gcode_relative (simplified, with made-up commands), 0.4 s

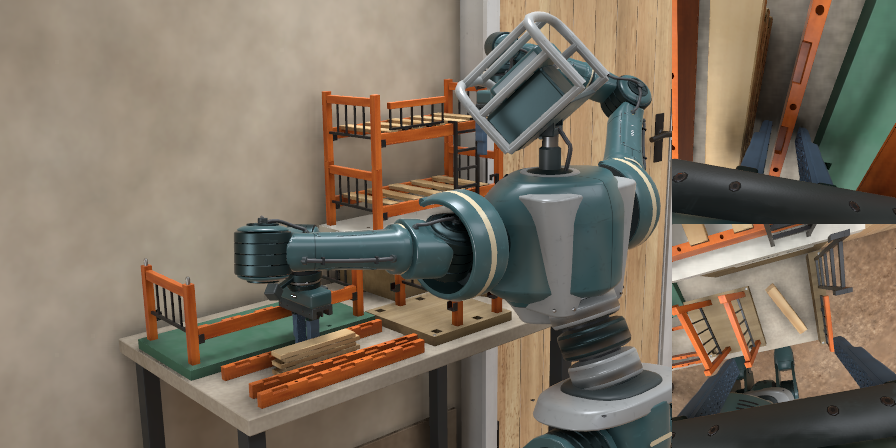R 328 -209 1121, -1 0 -100, 0 -100 0, 110. L 347 310 795, 0 0 -100, 100 1 0, 28. Base. Camera -951 1209 1406, 78 -59 -23, -61 -79 -4

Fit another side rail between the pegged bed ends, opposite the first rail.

T2 G91 G1 X0.1 Y-0.1 Z-0.4 A0.0 B0.0 C0.0 S0.5
